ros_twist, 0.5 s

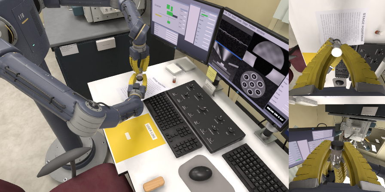R 581 4 898, 17 99 0, -99 17 1, 33. L 581 1 949, 0 3 -100, 88 48 1, 22. Camera 565 -848 1616, 3 69 -72, 100 -5 0

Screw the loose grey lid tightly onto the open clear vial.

right_twist: {linear: {x: 0.000, y: 0.000, z: 0.000}, angular: {x: 0.00, y: 0.00, z: 0.00}}
right_gripper: {position: 0.000}
left_twist: {linear: {x: 0.001, y: 0.000, z: -0.001}, angular: {x: 0.00, y: 0.06, z: -2.05}}
left_gripper: {position: 0.002}
